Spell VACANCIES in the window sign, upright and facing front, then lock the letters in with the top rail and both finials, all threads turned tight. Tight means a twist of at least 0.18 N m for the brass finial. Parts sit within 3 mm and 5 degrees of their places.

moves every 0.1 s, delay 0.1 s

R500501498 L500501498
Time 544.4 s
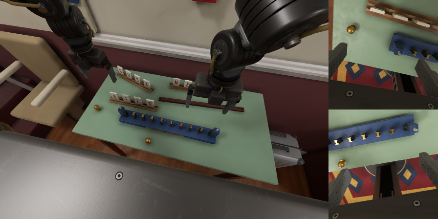C560 R533594306500600500598500478110e584490290 L433601348500600500598500478110e386502314 E512559

B500500495
B499500484
B499500467
R502500498 L502499499 B498500451
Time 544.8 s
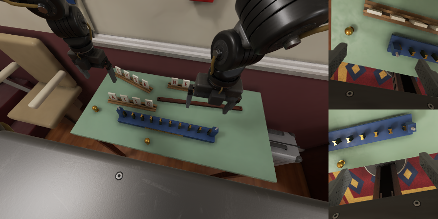C560 R533594306500600500598500478110e584490291 L433601348500600500598500478110e386502313 E512559

L503499499 B498500438
B497500430
R501501497 L502500498 B497500426
B497500428
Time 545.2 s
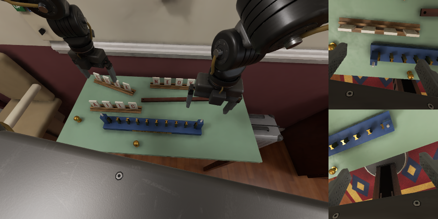C560 R533594306500600500598500478110e582490292 L433601348500600500598500478110e384502311 E512559

B497500432
B497500440
B498500453
B499500468
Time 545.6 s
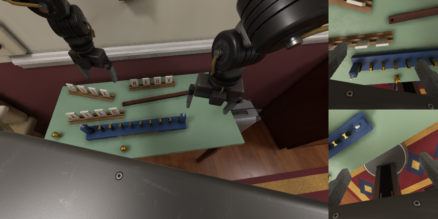C560 R533594305500600500598500478110e583490291 L434601348500600500598500478110e385502312 E512559

L498501498 B500500485
R496500499 L496501498
hold
hold
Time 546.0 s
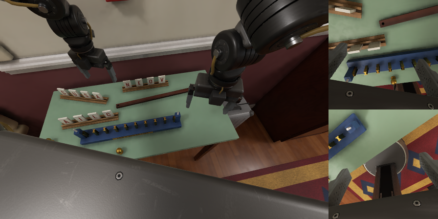C560 R533594306500600500598500478110e584490289 L433601348500600500598500478110e386502314 E512559

R500501498
hold
hold
hold
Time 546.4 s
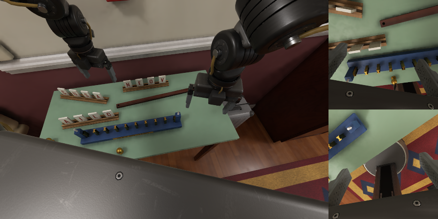C560 R533594306500600500598500478110e584490290 L433601348500600500598500478110e386502314 E512559

hold
E504494
R500501498 E515475
E529453
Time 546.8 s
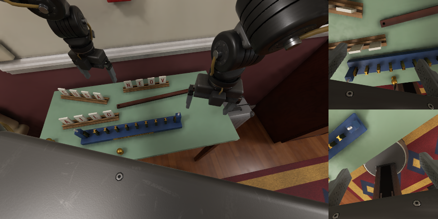C559 R534594305500600500598500478110e585490289 L434601348500600500597500478110e387502315 E512558

E535443
E529453
hold
hold
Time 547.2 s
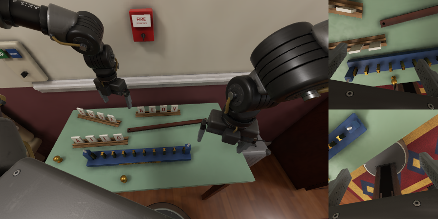C547 R542598297500600500594500466110e591494275 L449605353500600500594500466110e398506325 E519546

hold
hold
hold
hold
R508493490500503500500
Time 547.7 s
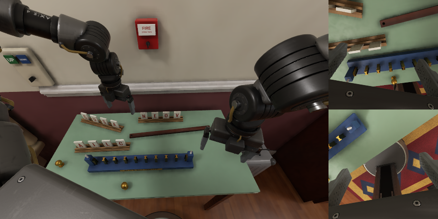C546 R543598296500600500593500464110e591494273 L451605353500600500593500464110e399506326 E520545

R518484482500505500500
R528475476500508500500
R532471475500510500500
R530471479500510500500
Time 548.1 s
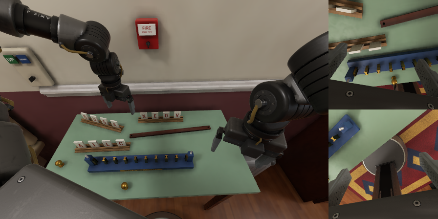C546 R551591290500600500590500457110e598491266 L451606353500600500593500464110e399506326 E520545

R522477485500508500500e521492471
R512487492
hold
hold
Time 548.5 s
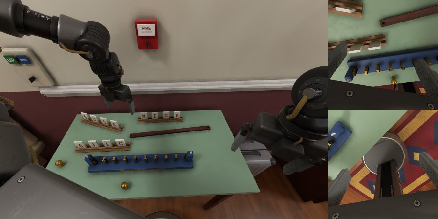C546 R559583285500600500586501449110e607486252 L451605353500600500593500464110e399506327 E520545

hold
R499500498
hold
L498499499
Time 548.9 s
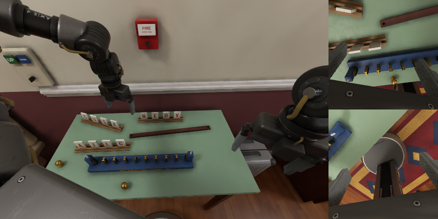C546 R559583285500600500586500449110e607486251 L451606353500600500593500464110e399506326 E520545

L495498500501500500500
L491497501
L488496502502499500500
R499501498 L485494503e500496497
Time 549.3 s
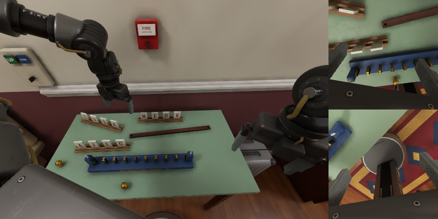C546 R559583285500600500586500449110e607486251 L449604354500600501593500464110e398506325 E520545

L481492503502499500500e497494494
L478490504503499500500e496494493
L475490504503499500500e493495492
L472489504503498500500e492495490
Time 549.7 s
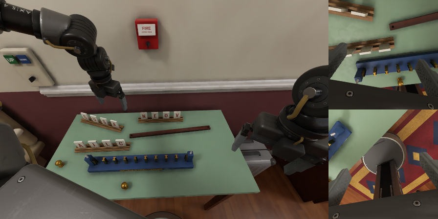C546 R559583285500600500586500449110e607486251 L441601356500600504594501465110e393504321 E520545

L470489502503498500500e490496488
L469488501504498500500e488497487
L467489500504499499500e486498486
L465489498503499499500e484499484
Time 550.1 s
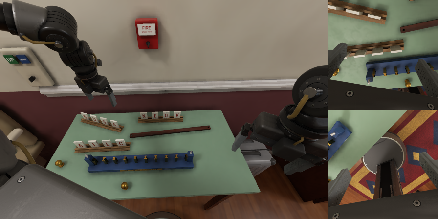C546 R559583285500600500586500449110e607486251 L430596358501600509595502468110e385502313 E520545

L464492496503499498500e484500483
L464493495503499498500e483503482
L465496493503499497500e482505482
L467498490502500496500e482508482
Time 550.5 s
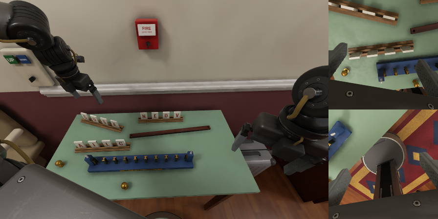C546 R559583285500600500586500449110e607486251 L416593357504599513595500468110e374503302 E520545

L470501489502501495500e482510483
L472505487501502495500e482514484
L476508487501503494500e483517486
L481512486501504493500e484520488
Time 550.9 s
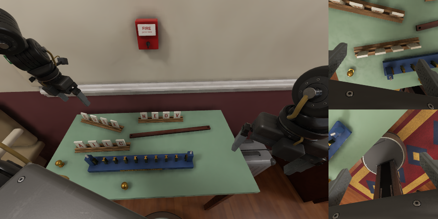C546 R559583285500600500586500449110e608486252 L405594354512598514594494466110e362509291 E520545

L486514486502505492500
L491517485502506492500
L497519486501508492500e487529498
L504521488501510492500e488535504
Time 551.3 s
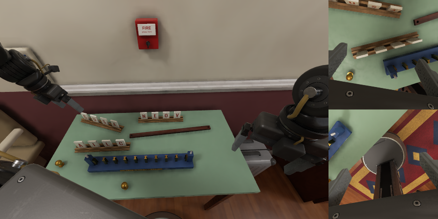C546 R559583285500600500586500449110e608486251 L401600349524596515590484459110e354519282 E520545

L510523490502512491500e489540507
L516523492503514491500e492544512
L522522494503515491500e495549519
L528519496504516491500e498550523
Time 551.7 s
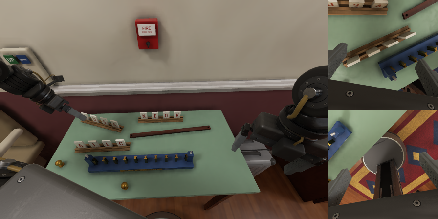C546 R559583285500600500586500449110e608486251 L405608346539591512579474444110e349531280 E520545

L533517498505518492500e502549528
L537515499505520492500e504545532
L538512499506521493500e509540536
L539509500507521494500
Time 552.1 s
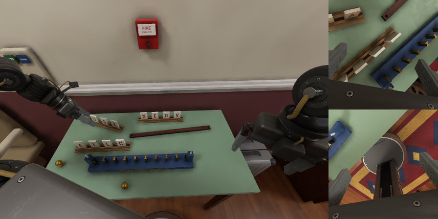C546 R559583285500600500586500449110e608486251 L419614346551586506559470425110e348545285 E520545

L539505500508521495500
L539504500507522496500e518526540
L537501500507522497500e520518541
L534499500508521499500e522509541
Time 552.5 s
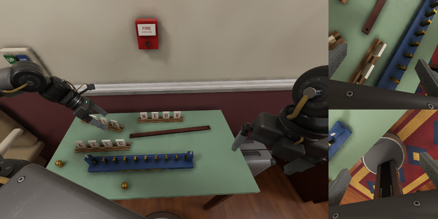C546 R559583285500600500586500449110e607486251 L434617346557582498532475409110e352554295 E520545

L530498499507520501500e524502540
L526497498506519503500e526497540
L521497498506517504500e525492537
R499500498500501500500 L516496498505515506500e525487535
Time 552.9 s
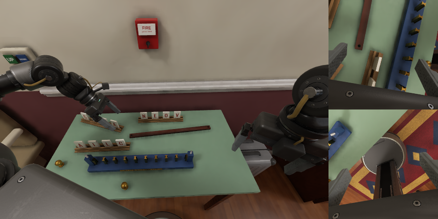C546 R559583285500600500586500449110e607485251 L446615346554583490506484401110e359555307 E520545

L511496498504514507500e527481532
L507495500504513509500e526478531
L502494501505511510500e527477527
L499492501505510511500e526473524
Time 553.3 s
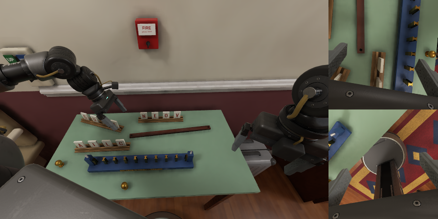C546 R559583285500600500586500448110e607485251 L450613346543589486489490401110e367548317 E520545

L495492502505509511500e524471520
L492491503505508511500e524471517
L490490504505507511500e523473515
L489489504504506510500e522472512
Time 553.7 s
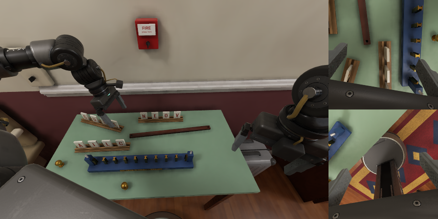C546 R559583285500600500586500448110e607485251 L448610348528595488478495403110e373538322 E520545

L488488504504505510500e520472510
L487488505504503509500e519472507
L487488505505503509500e518475506
L486489504504502509500e517478505
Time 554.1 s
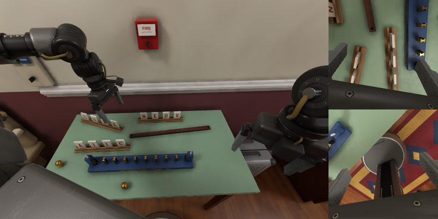C546 R559583285500600500586500448110e607486251 L443606350515599493473497404110e378528323 E520545

L487489503504502508500e517480505
L488490502503502506500e515482504
L490491502503501505500e514484504
L491492501502501505500e514487505
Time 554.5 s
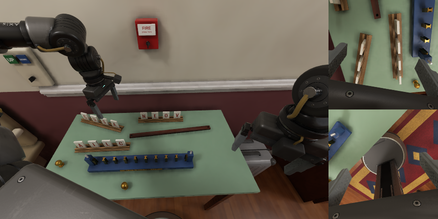C546 R559583285500600500586500448110e607486251 L438601352505600498470499405110e380520322 E520545

L493494501501500504500e514490506
L495496500501500503500e512493506
L497498499e511495506
hold
